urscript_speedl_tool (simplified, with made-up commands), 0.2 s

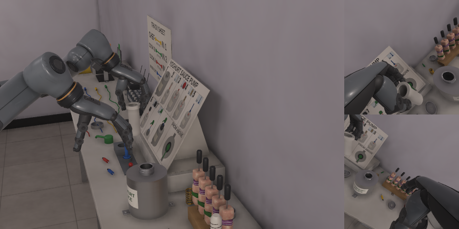R -183 469 1025, 0 100 0, 97 0 23, 96, tips 17 -13 122, 29 106 123, 6 107 125, -18 107 121. L -134 494 1360, 1 100 0, -99 1 -13, 38, tips 17 -16 124, 26 -71 125, 6 -70 125, -14 -63 121. Camera 1600, -1 36 93, 100 3 0

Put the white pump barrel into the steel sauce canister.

right: speedl(in_tool([0.000, 0.000, 0.000, 0.00, 0.00, 0.00]), a=5)
right: rq_move(0)
right: set_thumb([0.000, 0.000, 0.000])
right: set_index([0.000, 0.000, 0.000])
right: set_middle([0.000, 0.000, 0.000])
right: set_ring([0.000, 0.000, 0.000])
left: speedl(in_tool([0.226, -0.040, -0.007, -0.02, -0.01, 0.12]), a=5)
left: rq_move(194)
left: set_thumb([0.000, 0.000, 0.000])
left: set_index([0.000, 0.000, 0.000])
left: set_middle([0.000, 0.000, 0.000])
left: set_ring([0.000, 0.000, 0.000])
